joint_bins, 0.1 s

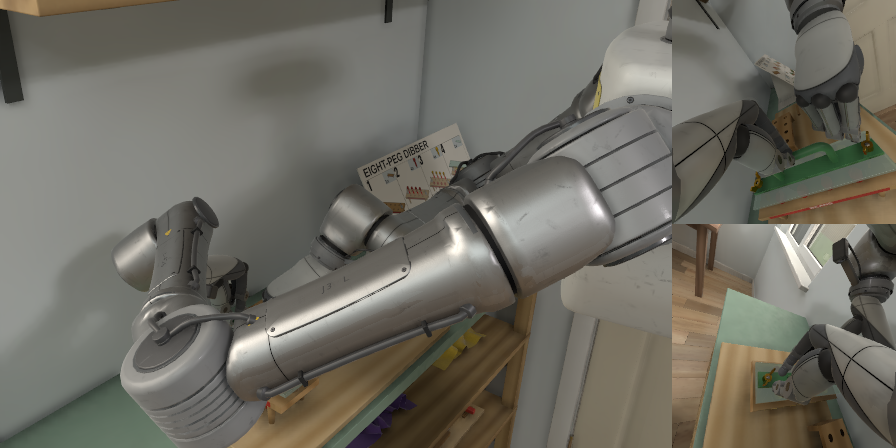R joints 40 26 -70 115 24 -68 39, 498 61 133, 0 0 -100, 64 77 0, 2, tips 16 37 134, 17 64 136, 7 47 80, -11 44 71. L joints 49 39 -54 91 99 -56 -47, 607 56 150, -7 -21 -97, -1 98 -21, 0, tips 17 -42 134, 18 -54 135, 7 -47 76, -11 -44 67. Torso joints 901. Camera 44 778 759, 42 -79 -44, -88 -48 2

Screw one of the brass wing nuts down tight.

128 128 128 127 128 128 128 6 128 128 128 128 128 128 128 128 128 128 128 128 128 128 128 128 128 128 128 1 128 128 128 128 128 128 128 128 128 128 128 128 128
